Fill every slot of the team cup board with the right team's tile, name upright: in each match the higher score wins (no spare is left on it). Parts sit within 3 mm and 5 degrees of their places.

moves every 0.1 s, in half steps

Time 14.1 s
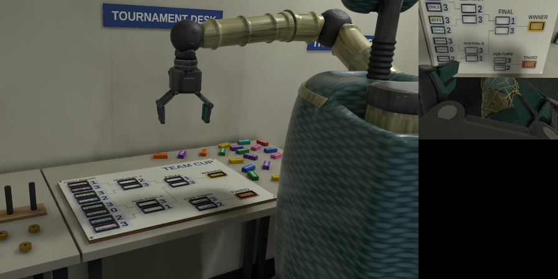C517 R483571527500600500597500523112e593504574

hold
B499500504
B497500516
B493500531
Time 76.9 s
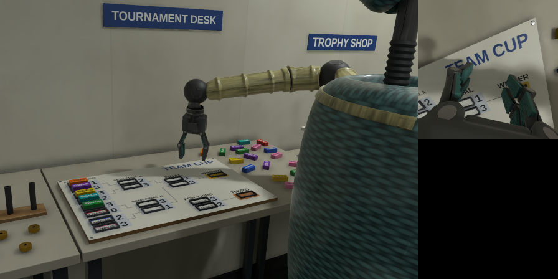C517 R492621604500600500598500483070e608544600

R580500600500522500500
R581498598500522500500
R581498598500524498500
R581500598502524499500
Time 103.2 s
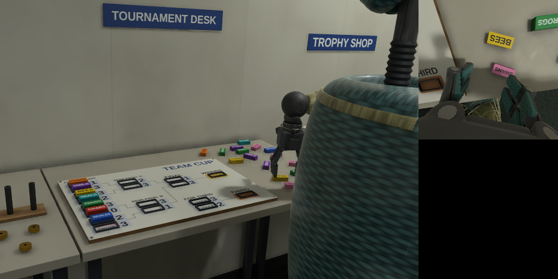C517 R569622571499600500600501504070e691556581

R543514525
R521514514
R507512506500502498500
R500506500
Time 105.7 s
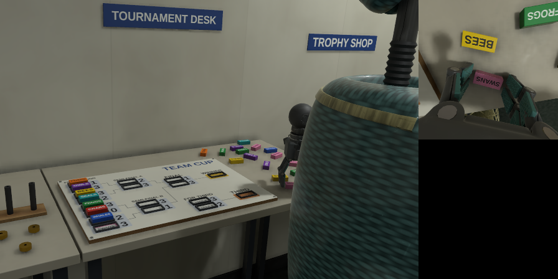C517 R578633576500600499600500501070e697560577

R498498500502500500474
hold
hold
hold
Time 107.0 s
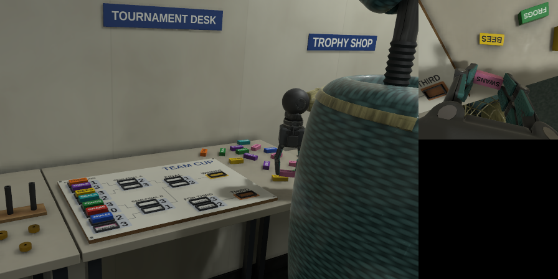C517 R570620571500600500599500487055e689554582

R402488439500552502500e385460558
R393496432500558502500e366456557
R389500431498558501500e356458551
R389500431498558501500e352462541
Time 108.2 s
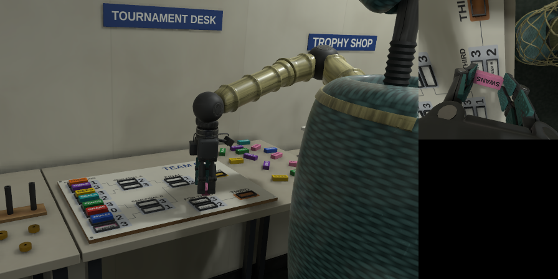C517 R500618528501600501513500401055e594532596

R389500431500560502500
R387500431500560502500
R387500433500558502500
R389500433499558504500e386496443
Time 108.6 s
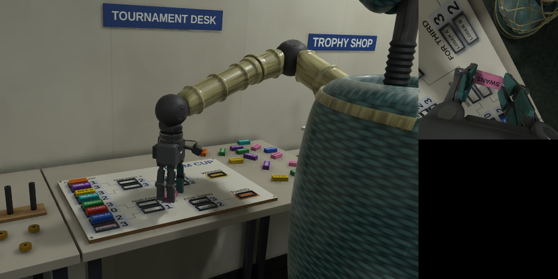C517 R473618512501600500464500407055e566529585

R389500433501560504500e391500440
R389502433500560502500
R391504434500558502500
R398510440501554502500
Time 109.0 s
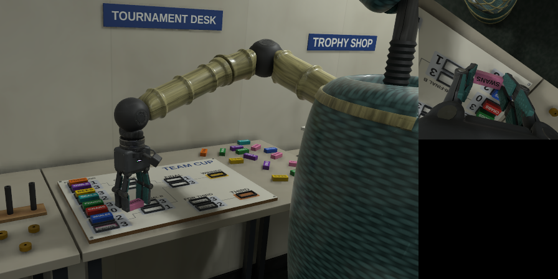C517 R450619497501600500427501431055e542529571

R410512449501548502500
R433514463500536502500
R458514477500522502500
R480512491500510502500
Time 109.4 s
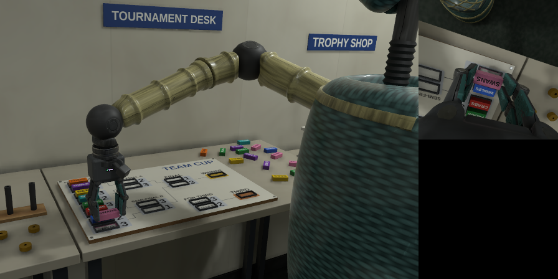C517 R437622490501600500413501450055e529530559

R492510500500504502500
R500508502
hold
hold
hold
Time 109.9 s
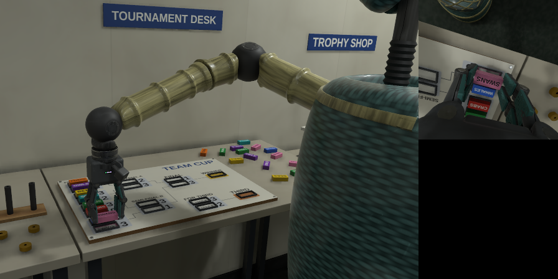C517 R437623490500600500413500451055e528531559

hold
hold
hold
R502500500
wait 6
R498510500
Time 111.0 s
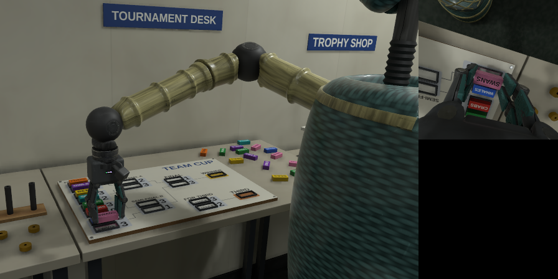C517 R437623490500600500413500451055e528531559

R498522500
R498526500
R498520500
R500514498
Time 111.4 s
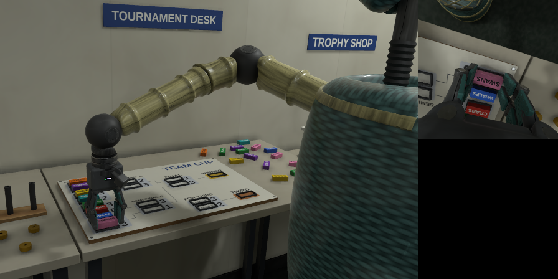C517 R436628490500600500413500451055e527534559

R500510498
hold
hold
R500502500500500500515
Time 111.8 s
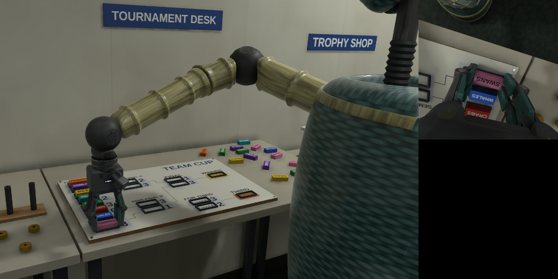C517 R436629490500600500413500451055e527534558

hold
hold
hold
hold
hold
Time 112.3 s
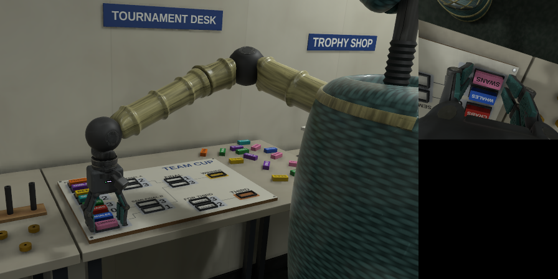C517 R436630490500600500413500451070e527534558

R500490500
R500478500
R501468502
R504466507
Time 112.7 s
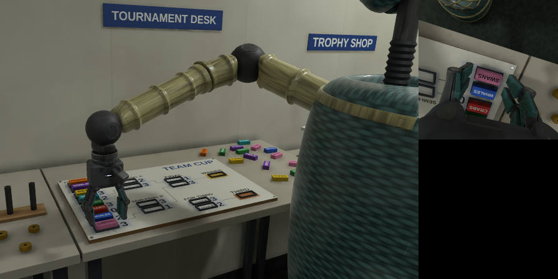C517 R437625490500600500413500451070e528532559

R514470526
R525480547e540492537
R539490576500502500500e559498554
R551498595
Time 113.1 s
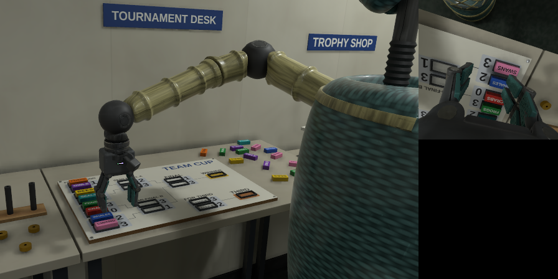C517 R443621503500600500413500451070e536530566

R557498609500502500500
R562498614
R564500615
R562500616e595506559
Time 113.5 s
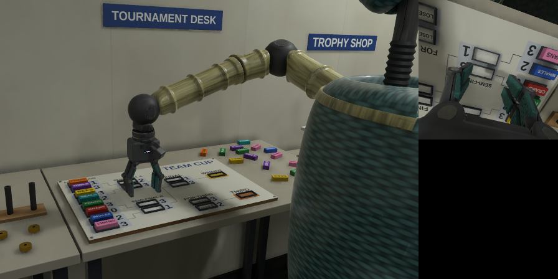C517 R457621527499600500413499452070e556529580

R562498614500502498500e594508552
R562500616e594506546
R562500614e593506540
R560500614502502500500e592506535
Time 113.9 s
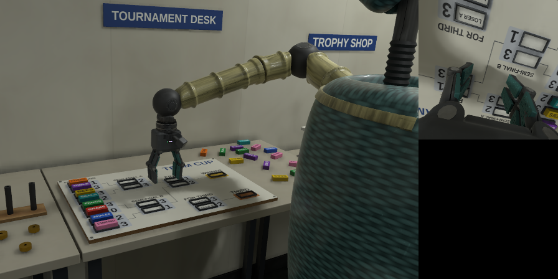C517 R471621552500600500412500452070e577531590

R560500616e591508531
R562498616e588510526
R562500614500502498500
R562500614
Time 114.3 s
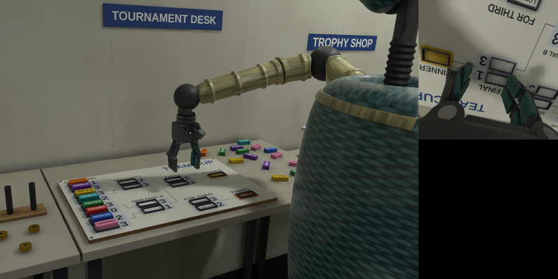C517 R484621578500600500411500454070e597533596

R560500614
R562500616
R562498614500502500500e572516510
R562498614e564518508
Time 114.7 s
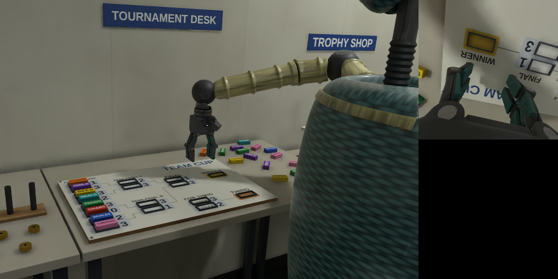C517 R498621603499600499411499454070e613536599

R560500614502502499500e554518505
R560500614
R560500614
R562498614502502500500
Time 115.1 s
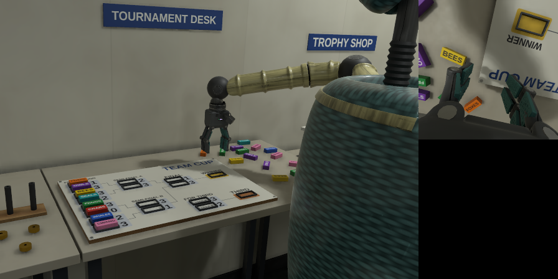C517 R512621628500600499411500455070e625539600

R562500614
R560500616
R560502616502502499500
R558504613e510518502
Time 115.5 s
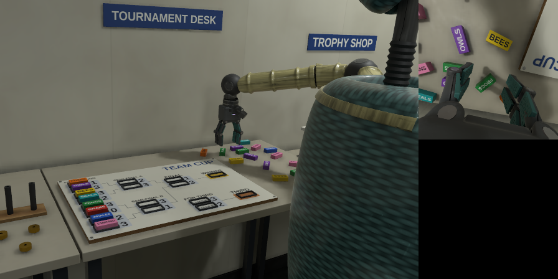C517 R526622653500600499410500456070e631542600

R554506604e503524505
R548510590
R535514566502502500500
R520514542
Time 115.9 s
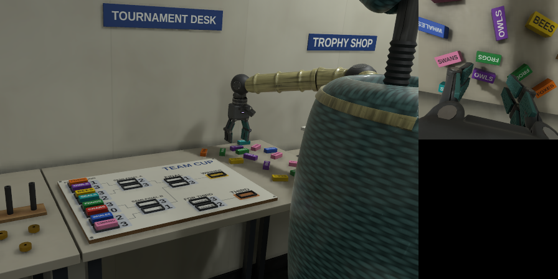C517 R536624671499600499410499457070e631546601

R508512518
R501508504
R499504498
hold
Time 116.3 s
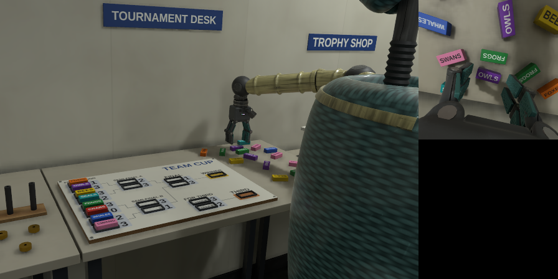C517 R536626673499600500410499457070e631548601

hold
R498500500
hold
R498506500
R496516499
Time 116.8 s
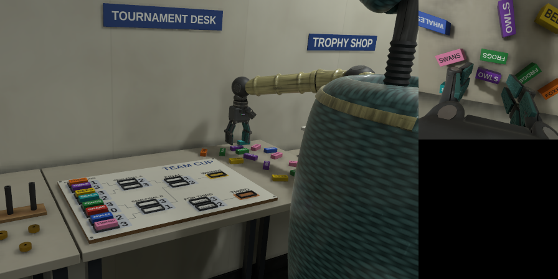C517 R536627673500600500410500457070e630548601

R496524499500502500500
R499524498
R500518498
R500512498
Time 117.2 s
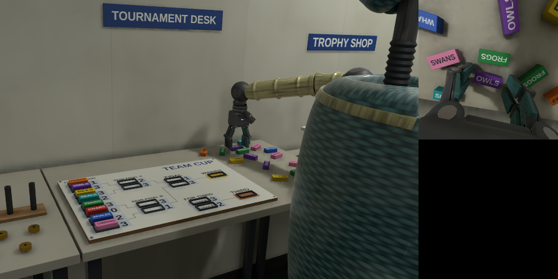C517 R536632673500600500409500458070e629550601

R498506500
hold
hold
R500498498500500500474
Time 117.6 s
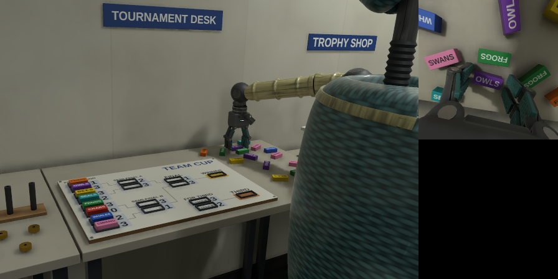C517 R536633673500600500409500458070e629550601

hold
hold
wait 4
R499498498
R497498497
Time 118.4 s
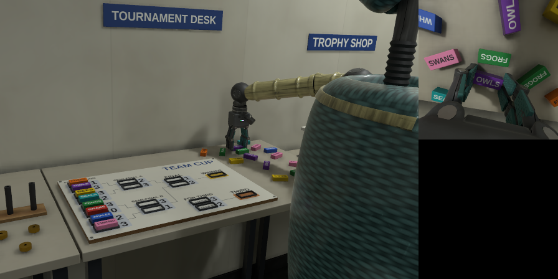C517 R536633673500600500409500458055e629550601

hold
hold
hold
R500486500
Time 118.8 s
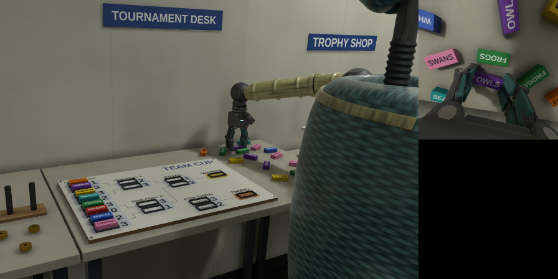C517 R536633673500600500409500458055e629550601

R499472498
R496456493500496498500
R489448487500490498500
R472448470500476500500
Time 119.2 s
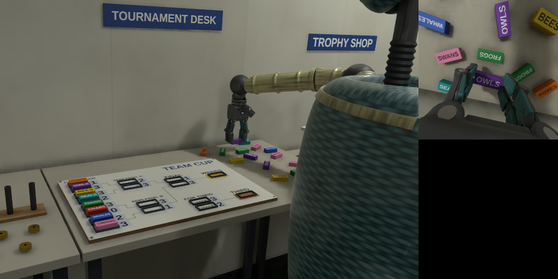C517 R534623671500600500412500453055e629547601

R456454452500460500500
R439472431500442500500
R424486415500430500500
R417496409500424500500
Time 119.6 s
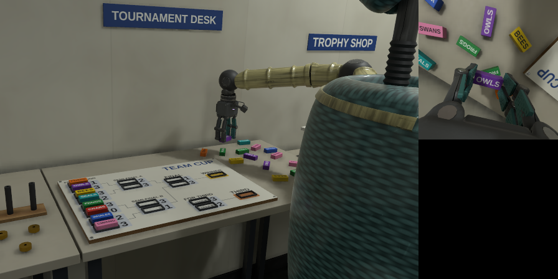C517 R520618655500600501442500419055e626543601

R416498407498422500500
R416498407498422500500e452502501
R416498407500422500500e451504500
R416500407500420500500e447506499
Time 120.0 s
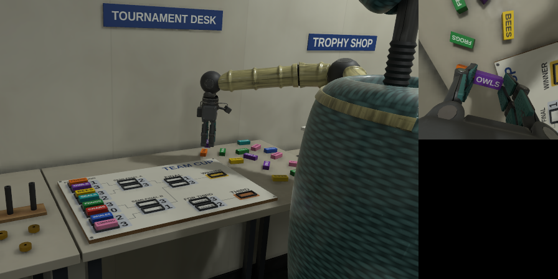C517 R504618638500600500490500400055e616542600

R416500405500420500500
R416500405500422500500
R416498407500422500500
R416498407500422500500
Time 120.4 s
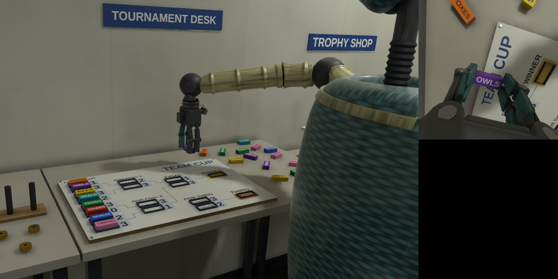C517 R483618615500600501555500416055e602542599

R416500407498422500500
R416500407498422500500
R416500407500420500500
R416498407500420502500e418514480
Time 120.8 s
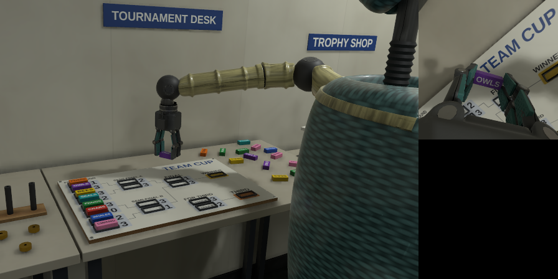C517 R464618595501600500593500462055e585543596

R416500407500422502500
R418502407500422500500
R418506407500422500500
R422508415500428502500
